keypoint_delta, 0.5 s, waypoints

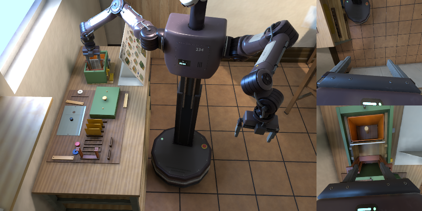R -456 1244 1418, 0 100 0, 100 0 5, 66. L 357 861 552, 0 100 0, 98 0 -21, 110. Base. Camera 2266, 0 77 63, 100 1 0

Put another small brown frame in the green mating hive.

R501543499495500501504500499 L501500500499500499499499500 B500500500
